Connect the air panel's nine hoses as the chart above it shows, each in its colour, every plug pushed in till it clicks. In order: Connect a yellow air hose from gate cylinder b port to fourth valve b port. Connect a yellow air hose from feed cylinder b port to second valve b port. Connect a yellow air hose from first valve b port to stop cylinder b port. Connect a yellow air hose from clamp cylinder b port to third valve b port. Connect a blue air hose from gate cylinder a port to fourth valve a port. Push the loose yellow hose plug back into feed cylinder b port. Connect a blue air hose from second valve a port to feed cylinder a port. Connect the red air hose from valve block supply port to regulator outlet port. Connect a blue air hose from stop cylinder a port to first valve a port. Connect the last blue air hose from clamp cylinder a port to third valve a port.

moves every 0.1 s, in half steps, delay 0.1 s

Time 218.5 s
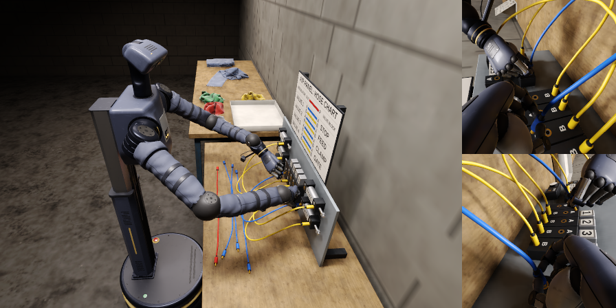C533 R577711472559580504494499600003t518534606i518558608m506545563r489543555l478542551e485653411 L566702516575566506493500600003t519466606i518442607m506454563r490457556l478458551e476670595

Rt502520488i504481487
Rt502522485i505480485 L500500500
hold
R506500499500500496500t502522486
R512500497500500488500
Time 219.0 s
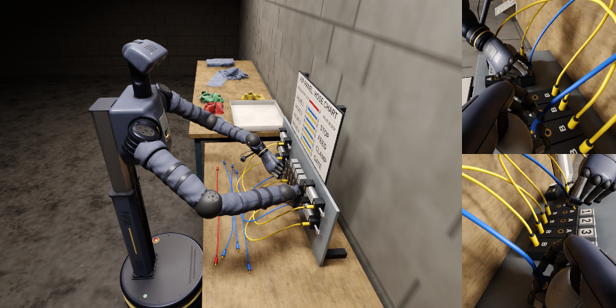C533 R577711472559581504493500600003t518534606i518558608m506545563r489543555l478542551e485653411 L566702516575566506493500600003t519466606i518442607m506454563r490457556l478458551e476670595

R518500496501500483500
R520500494502502480500
R520498494501502483500
R517498494 Lt498491495i502510494
hold
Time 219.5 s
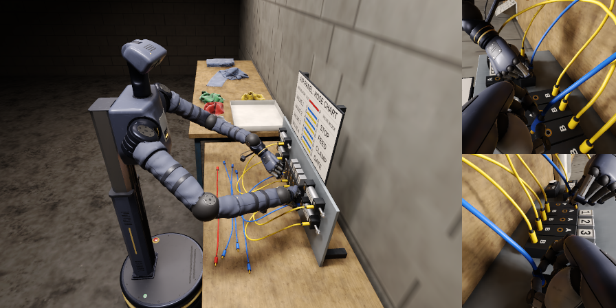C533 R579711472569572505493500600003t520534607i519558606m506545563r489543555l478542551e483656410 L566702516575566506493500600003t519466606i518442607m506454563r490457556l478458551e476670595

hold
Ri504480487
R508500495t499517491i503486492
R500502496t500505498i501495498
R487504499t500499500i500501500
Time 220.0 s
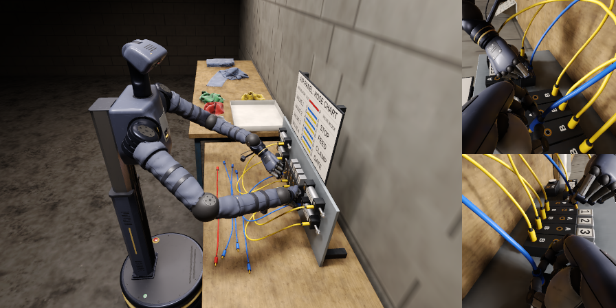C533 R579711472569572505493500600003t520534607i519558607m506545563r489543555l478542551e482656410 L566702516575566506493500600003t516466606i518442608m506454563r490457556l478458551e476670595

R476504499t501498500e489490479
R467504500e487488475
R476500499
Rt499501500i499501500m500499503r500498502l500499502
R500500500t498501500i499501501m500498507r500499504l500499503 Lt501491496
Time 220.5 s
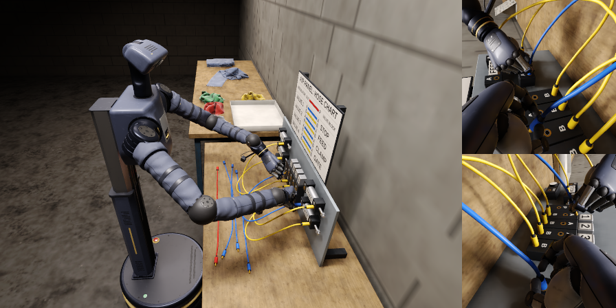C533 R574711471569572504494500600005t521532607i519559607m506545563r489543555l478542551e480654406 L566702516575566506493500600003t516466606i518442608m506454563r490457556l478458551e476670595

Rm500498507r501498507l501497504
Rt498500500i500501501m500499507r500500505l501499505
Rt498501499i500499500m500500505r500498507l501498505
R500500500t499505500i501495500m500501504l500500504
R503500501
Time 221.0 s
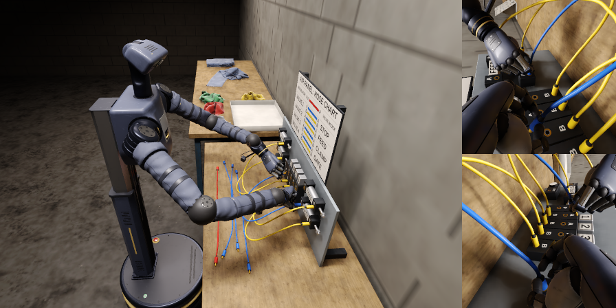C533 R574711471569572505494500600003t518533606i518560608m506543573r490541564l479539558e480654406 L566702516575566506493500600003t516466606i518442608m506454563r490457556l478458551e476670595

R506500501t500504500i500495500m500500501
Rt500497500i500495500
R507498500t501503497i501495497r500500499
R512500500t502513492i503486491m500500497r500500497l501501498
R518500498t503523486i505481485
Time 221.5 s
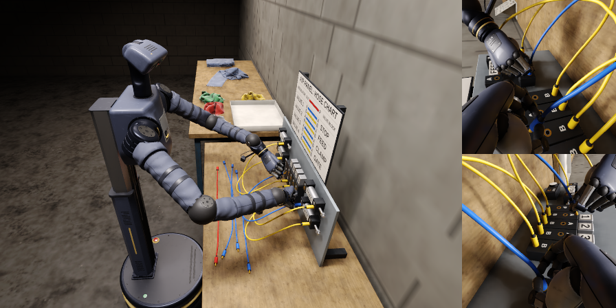C533 R575711472569572505493500600000t518535606i519555608m507543574r490540566l478539559e481655407 L566702516575566506493500600003t516466606i518442608m506454563r490457556l478458551e476670595

R522498498t502523485i504479484m500500497r500500497l501501497
R524496497t502522486i505480485m500500497r500500497
Ri504481487m500500497l501500498
R518494496m500500497r500500497l500500498 Lt502491496
Rm500500497l500500498
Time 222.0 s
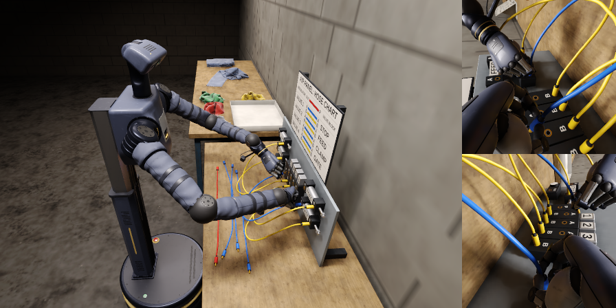C533 R576712472568573505493500600000t519538604i519554606m507543569r490540561l479540555e481656408 L566702516575566506493500600003t516466606i518442608m506454563r490457556l478458551e476670595

Rm500500497r500501497l500500498
Rm500500497r500500498
R513496499t501516491i503485490m500500499r500500499
R506500501500500500500t499505499i500496498m500500504r500500502l500500502
R494490501t498494502i498508501m500501507r500500506l500499505
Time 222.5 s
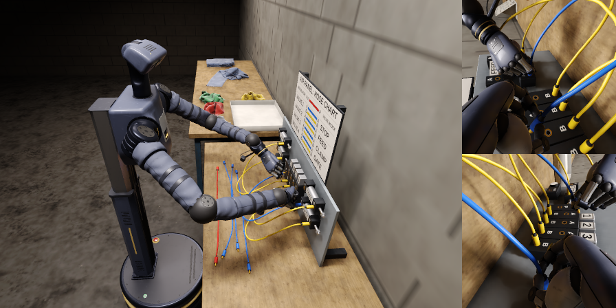C533 R576712472569572505493500600000t519538604i519554606m507544565r490540559l478540553e481656408 L566702516575566506493500600003t517466606i518442608m506454563r490457556l478458551e476670595

R484476501t498491504i498511502m500500508r500500506
R474460500t499490503i498511501l501499504 L499500498
R466452498t500494501i499506501r500500502 L497498492
R470458497t500499499i500501500 L500498477
R482474497l500500501e494478483 L504500457
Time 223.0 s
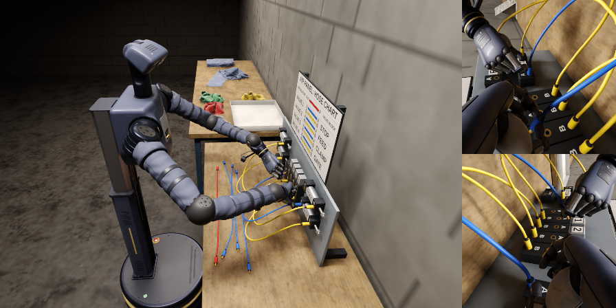C533 R570704472569572505493500600012t517528607i517566608m507543574r490540565l479539559e478649401 L566702515575566506493500600003t517466606i518442608m506454563r490457556l478458551e476670593

R490484487e492482484 L507506436
R492486472 L511512420
R496488444 L512518424i502510493
R504492415 L511520441t502488495i503513492
R511500408 L509522466t502485493i503515490
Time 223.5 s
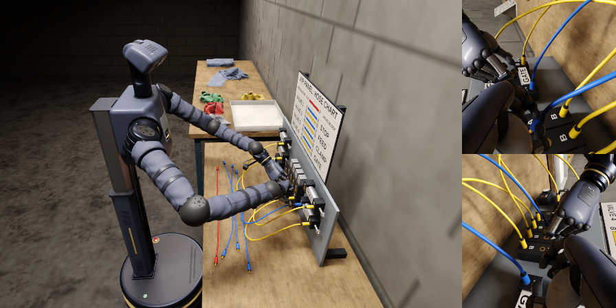C533 R568699462569573505493500600010t517529606i518565608m507543574r490540566l479539560e473647395 L569706497575566506493500600003t517466606i518442607m506454563r490457556l478458551e480671576

R514502420 L508520483t502484492i503516489
R515504437 L507516496t502489495i503512492m500500499r500500499l500499499
R511504453 L504512500t501491496i501510493
R507502470
Ll500500501
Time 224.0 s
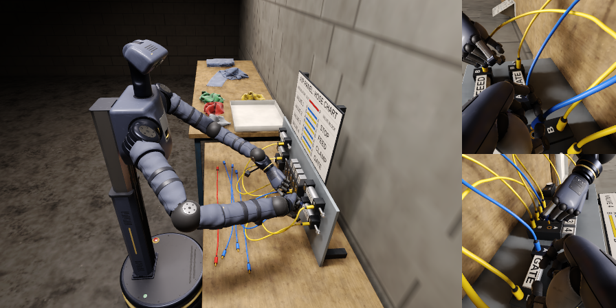C533 R571700445568573505492500600009t517530606i518565608m507543574r490540566l479539560e470649393 L571710494575566506493500600002t517465606i521442608m507454562r490457555l478457550e480671572

hold
L500500500
Rt501498500
R499500498 L502500499499500503500
L504500500499502510500
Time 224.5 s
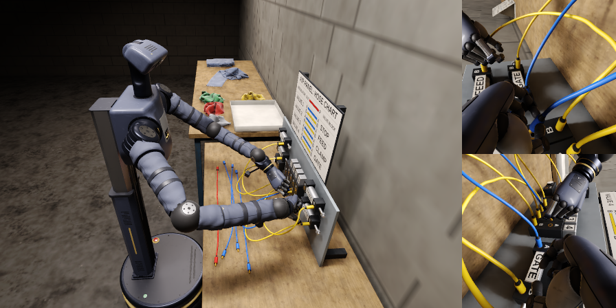C533 R571700444569573505493500600010t518529606i518565608m507543574r490540566l479539560e470649393 L571710494575566505493500600003t517466606i518442607m507454562r490457555l478458551e480671572

L509500499499502517500
Rt500498501 L512502500499502522500
L509502499498502520500
L506500499
Rt499499500 L507498500
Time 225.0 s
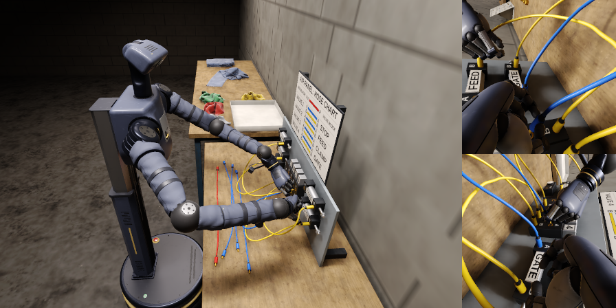C533 R571700444569573505493500600010t518529607i518565608m507543574r490540566l479539560e470649393 L573711494564577503495500600003t517466606i518442607m507454562r490457555l478458551e485665569

L507498500
L509498499
L509500499
L507500500500500504500
L506496501499500510500e512476493
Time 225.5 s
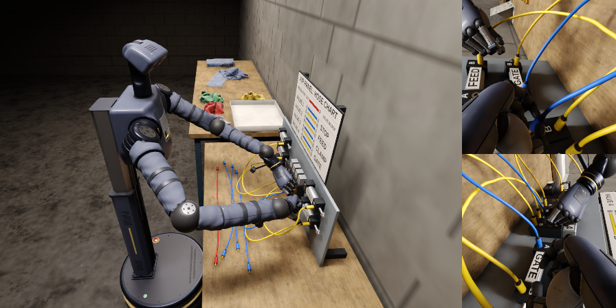C533 R571700444569573505493500600010t517529606i518565608m507543574r490540566l479539560e469649393 L575711494563577503495500600003t517466606i518442607m507454562r490457555l478458551e486663567

L506490501500500514500
L506486501499500517500m500500501r500500501
L504488500499500517500t502488494i503512492e514472484
Rt501499500 L504492500t502485493i503514491
Lt502483490i504516489
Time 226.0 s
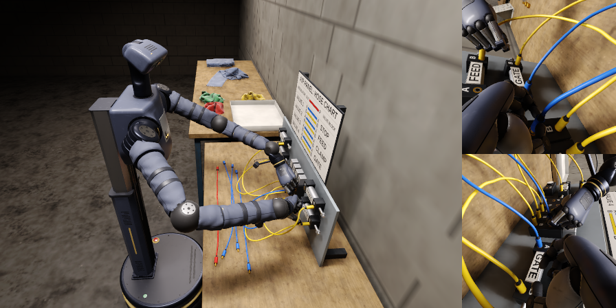C533 R571700444569573505493500600010t517529606i518565608m507543574r490540566l479539560e470649393 L575709494553585503495500600003t519466606i519442607m507454563r490457556l478458551e489657564

L501498502t501481489i503518488
Lt501478487i504520486
hold
L507498503500498493500
L512498504500498481500i504520485e503498520
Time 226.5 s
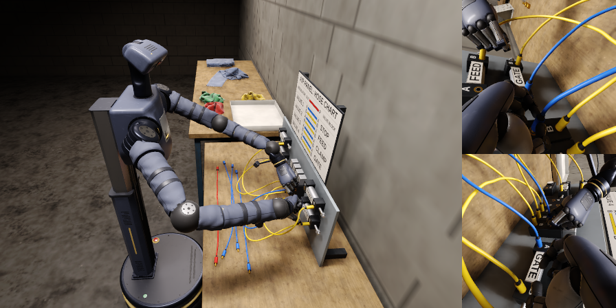C533 R571700444569573505493500600010t518529606i518565608m507543574r490540566l479539560e470649393 L575709494554584503495500600002t519465607i519442607m507454563r490457556l478458551e489657564

L516500507502500473500e501498525
Rt500498500 L519498507503500470500
L519496507501500478500
L514498508500500488500
L513498506
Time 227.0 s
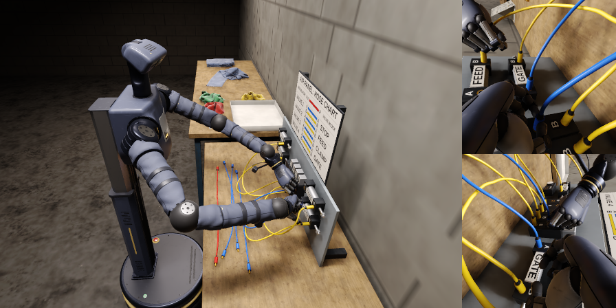C533 R571700444569573505493500600011t518528606i518565608m507543574r490540566l479539560e469648393 L578708494569573503495500600002t521465607i519442607m507454563r490457556l478458551e488658569

Rt500499500
hold
L506498506t499484491i502515491
L496500505t500495498i501505498
L482504502t500501500i500499500
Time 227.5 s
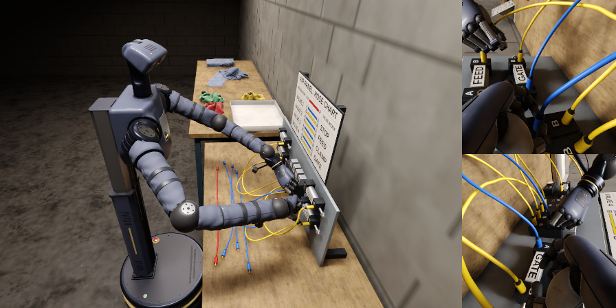C533 R571700444569573505493500600011t518528606i518565608m507543574r490540566l479539560e470648393 L578708494569572503495500600002t520465607i520441608m507454563r490457556l478458551e488658570

L471504499
Rt500498500 L466502498t501501500
L477500498
Rt499498500 Lt499500500i499499500m500501505r500500503l500501501
Lt498500500m500501506r500501504l501503503
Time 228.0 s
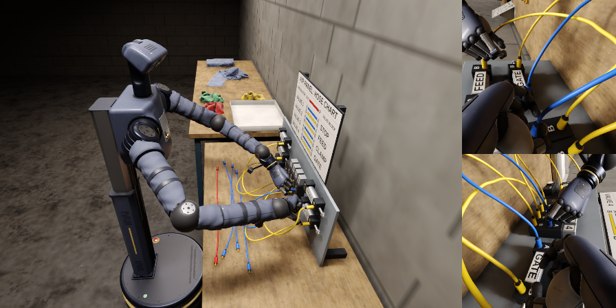C533 R571700444569573505493500600012t517527606i518565608m507543574r490540566l479539560e470648393 L572709494569572504495500600004t520467607i519440607m507455564r490457556l478458551e486661574

L502500499m500500506r500504505l501503506
Lt498500500m500500506r500502506l501501503
Li500500501m500501505r500500504l500500502
Rt500498500 L497498499m500501504r500499503l500500502
Lr500500502
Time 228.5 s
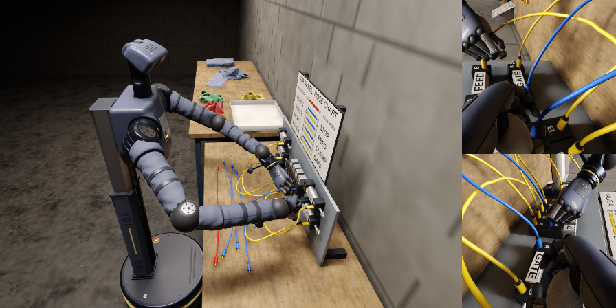C533 R571700444569573505493500600012t517527606i518565608m507543574r490540566l479539560e469648393 L572709494569572504495500600004t518467607i518439608m507456573r490459564l478460556e486661574

hold
Rt501499500 Lr500501501l501500502
Rt501499500 Lr500500501
Li500501500r500500501
Rt500498500 L502500499t500495500i500505500
L504500500i500505500
Li500505500
L502500499i501505499
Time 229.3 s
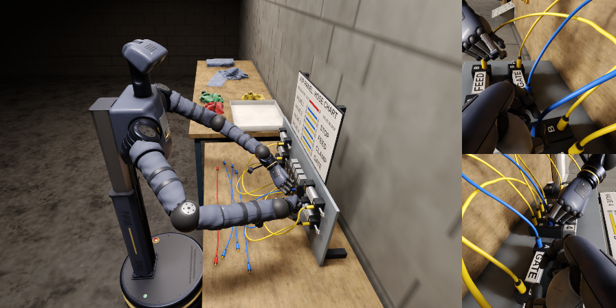C533 R571700444569573505493500600014t517526605i518565608m507543574r490540566l479539560e470648393 L573709494569572504495500600000t518463607i518443608m507456574r490460566l479461559e487661573

L506500501t500498497i501506497r500500499
Rt500498501 L513500501t501488492i503514491m500500498r500500497l500500498
L517500504t503479485i505521484m500500497
L523500507t503477485i505521484m500500497r500500497l501500497
L524500508m500500497r500500497
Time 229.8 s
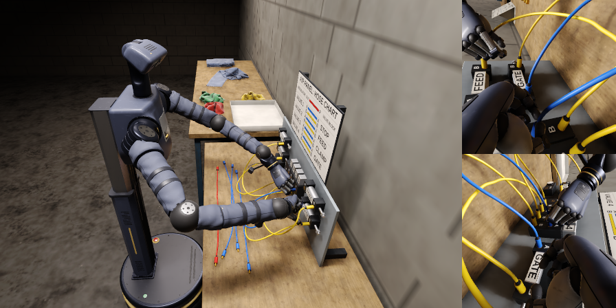C533 R571700444569572505493500600014t517525606i518565608m507543574r490540566l479539560e469648393 L573709493569572503495500600000t519464606i519445608m507456571r490460564l479461558e487660572

Lm500500497r500500497l501499498
Rt500498499 Lm500500497r500500497l500500498
Lm500500497r500500497l500500498
Rt500498500
Li504520486m500500497r500499497l500499498
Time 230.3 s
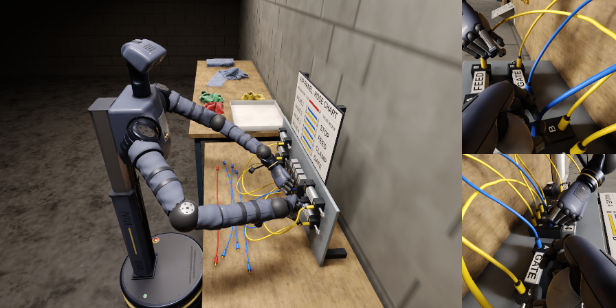C533 R571700444569573505493500600015t517524605i518565608m507543574r490540566l479539560e469648393 L574709493569572503496500600000t520462605i519446606m507456567r490460559l479460554e487660572

hold
hold
Rt501498500 Lm500499498r499499499l500499498
hold
hold
Lt501480487r500499499
hold
Rt500498501
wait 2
Rt500498500
hold
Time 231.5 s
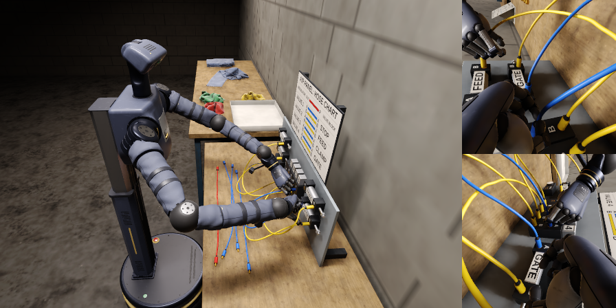C533 R571700444569573505493500600018t517521606i518565608m507543574r490540566l479539560e470648393 L574709493569572503496500600000t520462605i519445607m507455563r490458556l478459551e487660572

hold
hold
hold
hold
hold
hold
hold
Rt501498500
hold
hold
Rt501499500
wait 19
L506494506r500499500
R502502499 L493490500500500500500t500486492i503514492m500500502r500500502l500501501
R487500499 L483478499t498498499i500501498m500501507r500502506l501501503
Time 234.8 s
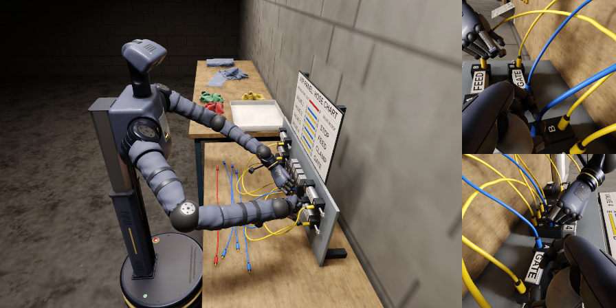C533 R571700444568573505493500600018t518521606i518565608m507543574r490540566l479539560e469648393 L573709493569572503496500600000t520462606i519446607m507455563r490457556l478459551e487660573

R467496497 L473462498t498507501i499491500m500500508r500502505l501502507
R450494491502506499500e463478467 L460442497t498510502i499489500m500501505r500502507l500501505
R439496486503516501500 L448438500t499510502m500500502l500501503
R439506482501526502500 L439458508500498500500t499504500i499496501m499501504r500500504l500500502
R443514481499532503500 L435480517501492502500t500500499
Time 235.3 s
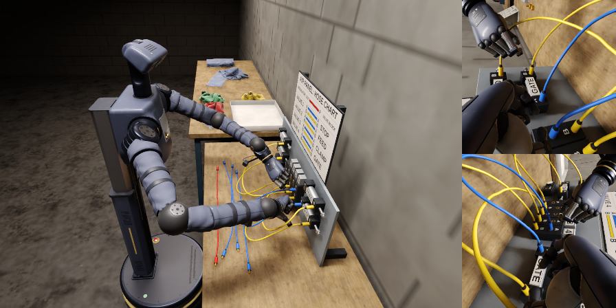C533 R559700441568573497504500600018t518521606i518565608m507543574r490540566l479539560e460642385 L562697494569572503495500600012t517472607i518434608m507456572r490460565l478461557e486660582

R452514483501532502500 L441494527501486502500l500500502
R458512486503530501500e465490482 L448494535500480500500
R461514487503528501500 L453496541498474501500e475526532
R463516486503530501500 L454498547498470501500
R466518483501532502500 L454498555500468500500
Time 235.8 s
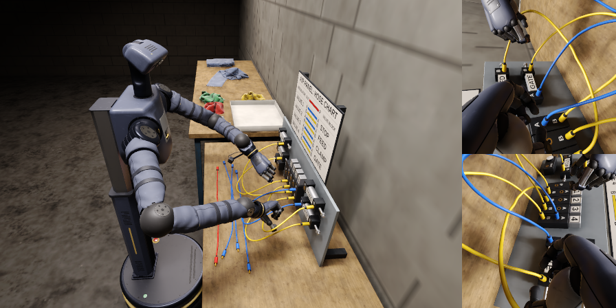C533 R548704437564574480531499595017t517522606i518565608m507543574r490540566l479539560e451640380 L548695504567573516476501597010t517471607i517434608m506457574r490460566l478461559e478668592

R466520479501534502500 L455502561501466502500
R466522476501536502500 L457504567499464503500
R468524475501536502500t504495501 L459506566499462503500
R468526475502536499500t506493501e476532503 L460506565501462502500
R467528474502536499500e476532503 L460508565501462502500
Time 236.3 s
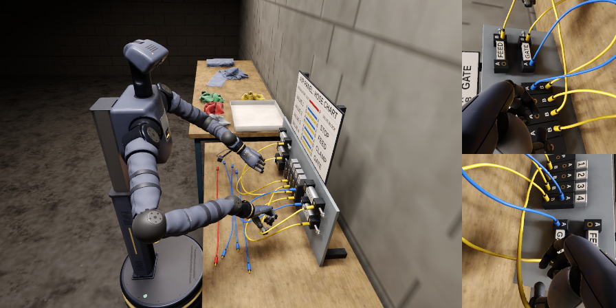C533 R542708433556574463557499582008t514531604i518565608m507543574r490540566l479539560e445647380 L537697523557574536445502584010t517471607i517434608m506457574r490460566l478461559e469675599

R463532471501536502500 L462510564500464500500
R460534471501536502500 L462512564500464500500
R459538469503536501500t508483504 L465514564503462501500
R458542470503536501500t509481505 L464514563501462502500
R455544467503536501500t506479506 L464516560501464502500e471510518
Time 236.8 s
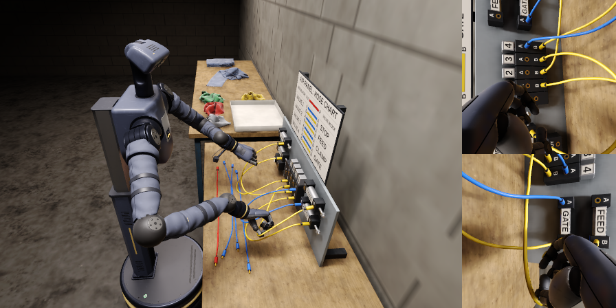C533 R538712429542575449577500564000t512542600i518565608m507544574r490540566l479539560e444654382 L528701543541575551420502560010t517471607i517434608m506457574r490460566l478461559e459681604

R453548466504534500500t509477506 L465520562501464502500e474506519
R449552464504534500500t506476506 L467520561503464501500
R469530472503532493500t506488502 L467524561501462502500
R486528490501530497500t500503501 L476532567498462501500
R496530500500528500500t499507500 L481544575499462503500
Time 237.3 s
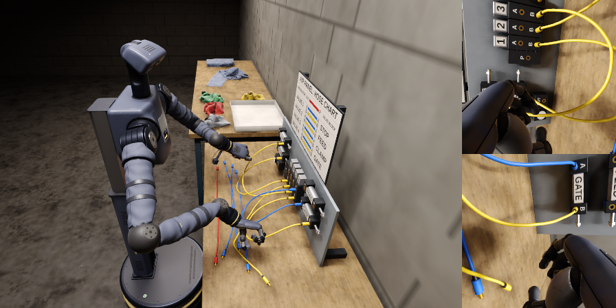C533 R528722421526576440592499538018t520521606i518565608m507543574r490540566l479539560e440662385 L519707559521576561405502530010t517471607i517434608m506457574r490460566l478461559e451683609

R494530499500528500500t497508500 L481548571501462502500
R489530490500528500500 L478554563500462500500
R486534485501526502500 L479562553500464500500
R488536489501524502500 L484572543501468502500e479512497
R493534493500520500500 L490578532499476503500
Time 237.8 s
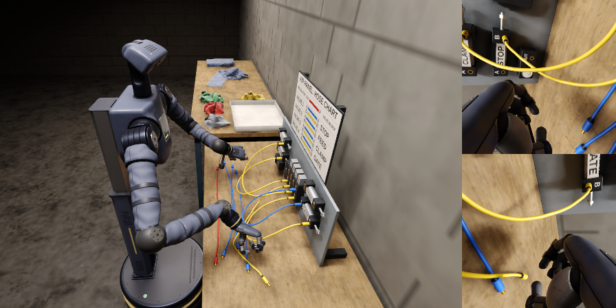C533 R525730420511577437599500517010t517529606i518565608m507543574r490540566l479539560e441669391 L513721575500576564400501499010t517471607i517434608m506457574r490460566l478461559e444686611

R497526495500512500500 L497570521498486501500
R498518497 L498552508
R497510499 L498526501
hold
hold
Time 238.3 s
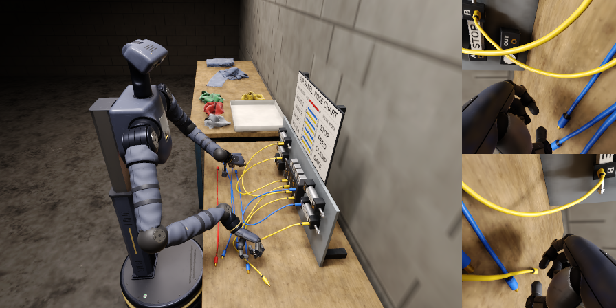C533 R524736419507577436600500510010t517529606i518565608m507543574r490540566l479539560e441674394 L512735579494577564400500490010t517471607i517434608m506457574r490460566l478461559e440689609

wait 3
L500500500
hold
hold
R499504498 L501504502i500502500
R491524494497502499500 L499524506504500500500t500499499i500503499
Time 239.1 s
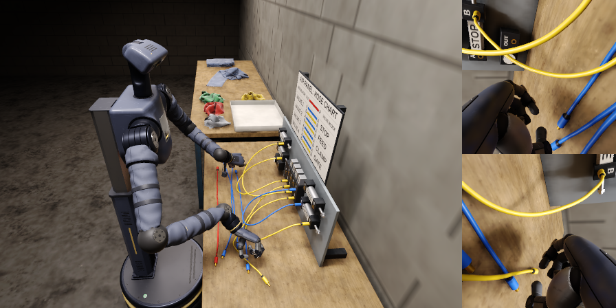C533 R524736419507577436599500510010t517529606i518565608m507543574r490540566l479539560e441674394 L512735579494577564400500491010t517471607i517434608m506457574r490460566l478461559e440689609

R484544489493506500500 L494546509507500500500t500494498i501507497m500499498r500500498l501500499
R485550491493506500500 L494550509506502501500t500498499i500503498m500499500r500500499l501500500
R491544494494504499500 L497542507504502500500t501495498i501505498m500500498r500500498l501500499
R496534498497502499500 L499534503t500502501i500498501m500500501r500500501l500500501
R497526499498502501500 L500526500503500501500m500500501
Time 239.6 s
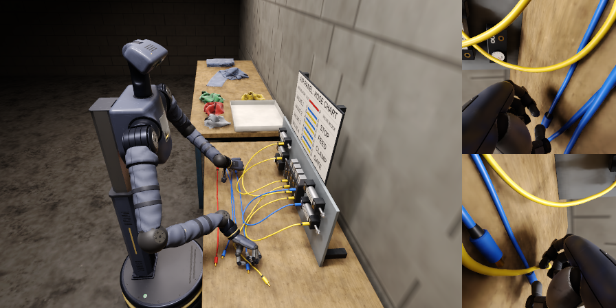C533 R522745417505574433600500506010t517529606i518565608m507543574r490540566l479539560e439678397 L512745581494574567400500491004t518467605i518439606m506456573r490460565l479461559e439690607

hold
R496512500t500500499 L499504498500500500500
Lt500502502
Ri500500502 Lt501502502
Rt500498500i500499502 Lt501500502i500502501
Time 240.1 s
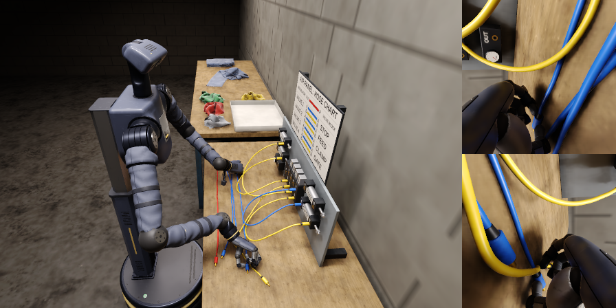C533 R522747417504573432600499505010t517529606i518565606m507543574r490540566l479539560e440680399 L512748581494573568400500491006t517468606i518437607m506456574r490460566l479461560e439691605

Rt500498501i500497502 Lt501496501i500504501
Ri500496501 Lt501496500i500505500
Rt500501500i500500501 Li501505500
Rt501508497i501494497m500500499r500501499l500501499 Lt501500499i500502499
Rt502517493i503486493m500500497r500500497l501500497 Lt502491494i502511494m500500498r500500498l500500498
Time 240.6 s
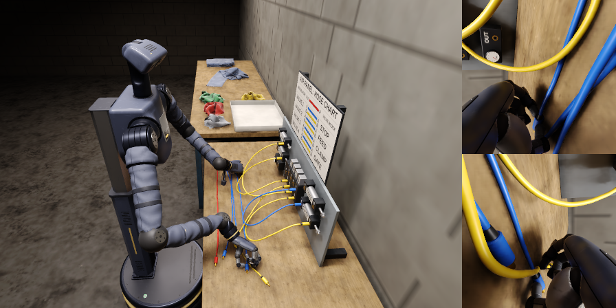C533 R522747417505573432600499505011t517528606i518564607m507543574r490540566l479539560e440680399 L511747581494573568400500491003t517466607i518440608m506457574r490460566l479461560e439691605

Rt502523489i504480489r500500497l501500497 Lt503482489i504518488m500500497r500500497
Rt503519491i504481490m500500497r500500497l501501497 Lt504478486i505521486m500500497l501500497
Rm500500497r500500497l501501497 Lm500500497r500500497
Rt503518490i504482491m500500497r500500497 Lt504477486m500500497r500500497l501499497
R496508500t503519489i504481490m500500497r500500497l500500498 L500502500i505522485m500500497
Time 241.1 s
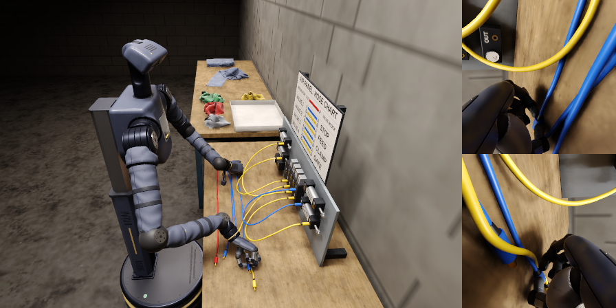C533 R522747417504573432600499505001t518536605i518561605m507543569r490540561l479540555e440680399 L511748581494573568400500491002t517466606i518441608m506457570r490460562l479461556e439691605

R496500500t503519488i504480489m500500497r500501497l500500498 L500494500t504477485m500500497r500500497l500500498
R497492499t503519487i505479488m500500497l500500498 L501484502m500500497l500500498
R498476501t503520486i505479487m500500497r500501498l500501498 L502470499m500500497r500499497l500500498e508492509
R499462506i505478486 L501460494t503481488i504518488m500500497l500499498e511490510
R499470506t502518488i503484490m500501498r499501499 L499470494t502485492i503514492m500500497r500499497l500499498
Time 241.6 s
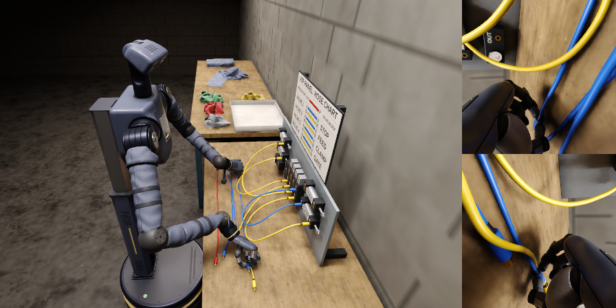C533 R521744417504573432600500506000t519542603i520552603m507544565r490541557l479541552e440678397 L512743581494573568400500491002t517466607i518441608m506456565r490459558l479460553e440690607

R499488503i503485492r499501499l500501499 L501488497t502488494i502512494m500499498l500499498
Rt499495503i499503504m500500504r500500504l500499503 Lr499499498
Rt499500503i500499504m499499511r500499509l500498508 Lm500499499l500499499
Rt499502500i500498501m499499510r500499508
Rt501513493i502489493m500500503r500500502l501500502
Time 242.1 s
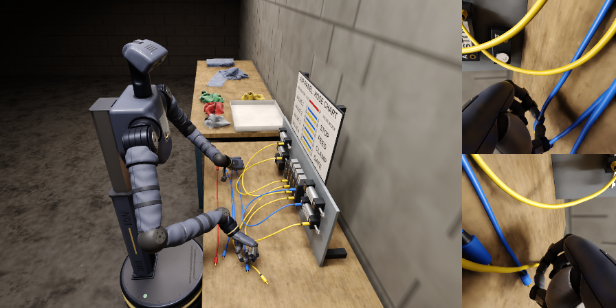C533 R521741418504573432600500506000t518540606i519553608m506543571r490540563l478539557e440677397 L512741580494573568400500491003t517466607i518442609m506455562r490458556l478458550e440690607

Rt503522485i504481485m500500497r500500497l501501497
R505488497500494500500t503518487i503484488m500500498r500500498l501500498
R514464489503484501500t501506496i501496495r500500501l500499500
R524454478503474501500t500491500i499509500m500500502r500500502l500500502
R533464470503468501500t500485502i498515501m500500502r500500502l500500502
